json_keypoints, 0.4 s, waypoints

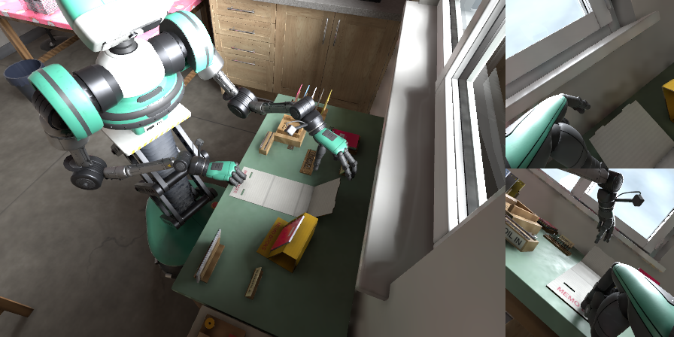R 371 101 14, 45 33 -83, 68 47 56, 0, tips 21 43 81, 18 41 122, 6 44 75, -10 40 66, -22 39 60. L 622 266 131, 33 -15 -93, -94 -12 -32, 96, tips 17 12 123, 24 -105 124, 7 -106 125, -10 -41 68, -22 -39 60. Base. Camera 821 -292 843, -44 44 -79, 73 68 -2
{"right": {"points": [316.4, 61.4, 113.1, 364.0, 96.6, 8.3, 377.6, 106.0, 19.5], "thumb": [20.7, 43.1, 80.5], "index": [18.3, 41.1, 122.0], "middle": [6.0, 43.7, 74.5], "ring": [-9.7, 39.7, 66.3], "little": [-22.5, 38.5, 60.0]}, "left": {"points": [581.4, 283.8, 242.7, 567.0, 259.2, 112.5, 676.1, 273.4, 149.5], "thumb": [16.5, 12.0, 123.0], "index": [23.7, -105.4, 124.1], "middle": [6.6, -106.1, 125.0], "ring": [-10.0, -41.2, 67.9], "little": [-21.7, -39.1, 60.1]}, "base": [0.0, 0.0, 0.000]}

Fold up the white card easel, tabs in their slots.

{"right": {"points": [316.0, 60.9, 105.8, 362.7, 94.7, 0.1, 376.4, 104.3, 11.1], "thumb": [20.7, 43.7, 80.6], "index": [18.3, 37.2, 120.1], "middle": [6.5, 44.0, 74.6], "ring": [-9.8, 39.7, 66.2], "little": [-22.2, 38.7, 60.2]}, "left": {"points": [578.9, 314.2, 238.1, 573.4, 268.2, 118.9, 655.6, 293.9, 137.8], "thumb": [15.0, -7.9, 124.2], "index": [23.7, -86.9, 125.2], "middle": [6.6, -89.3, 125.0], "ring": [-10.0, -40.6, 66.3], "little": [-21.2, -39.3, 59.9]}, "base": [0.0, 0.1, 0.000]}
